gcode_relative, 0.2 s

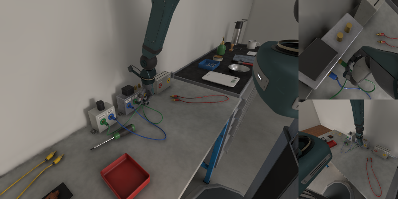R 565 -65 42, 25 56 -79, -21 -76 -61, 0, tips 17 38 106, 19 53 108, 6 43 66. Base. Camera 248 514 504, 35 -76 -54, -91 -41 -2

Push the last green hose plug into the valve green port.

G91 G1 X4.9 Y-1.4 Z1.1
M100 (index) 1.1 -1.4 -1.7
M100 (middle) 0.0 0.5 -1.0
